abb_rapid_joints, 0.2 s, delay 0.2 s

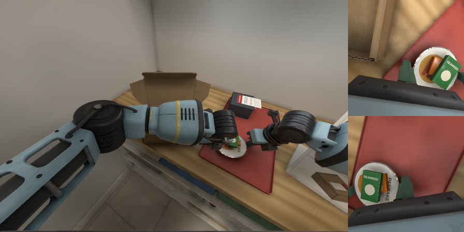R joints 77 67 -64 119 62 -73 52, 483 -324 26, 34 7 -94, -1 -100 -8, 0. L joints 106 -10 -98 77 -116 77 -89, 487 -154 25, 34 -8 -94, -2 -100 8, 0. Torso joints 431. Base. Head 0 45. Camera 182 0 493, 71 0 -71, 0 -100 0
T_ROB_R: MoveAbsJ [77.4,67.5,-64.0,118.9,61.7,-73.1,51.7], vmax, fine, tool0;
T_ROB_R: g_MoveTo 0.0;
T_ROB_L: MoveAbsJ [106.2,-10.1,-98.0,76.6,-115.9,77.1,-88.9], vmax, fine, tool0;
T_ROB_L: g_MoveTo 0.0;
Set_torso [430.6];
Set_base [0.0,0.0,0.0];
Set_head [0.1,45.0];

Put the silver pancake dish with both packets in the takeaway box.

T_ROB_R: MoveAbsJ [77.3,66.9,-64.1,119.1,61.2,-73.5,52.3], vmax, fine, tool0;
T_ROB_R: g_MoveTo 0.4;
T_ROB_L: MoveAbsJ [106.1,-10.9,-98.0,75.6,-115.9,76.9,-89.1], vmax, fine, tool0;
Set_base [-0.1,0.0,0.0];
